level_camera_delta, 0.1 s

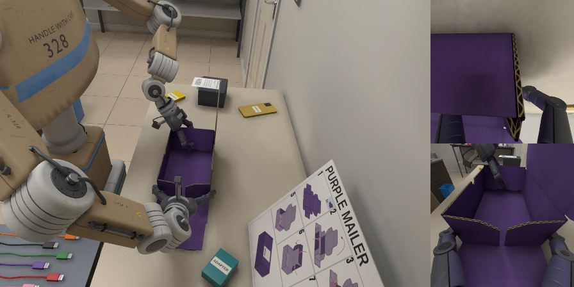R -50 671 555, 5 47 88, 100 0 -5, 126, tips 0 -84 141, 0 85 140. L -30 676 766, 55 83 -10, 6 8 100, 24, tips 0 21 128, 0 -20 129. Base. Camera 702, 4 66 75, 100 -6 0

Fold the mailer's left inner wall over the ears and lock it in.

R500500500t500504502i500493503 L500504502500500499484t500494499i500510497
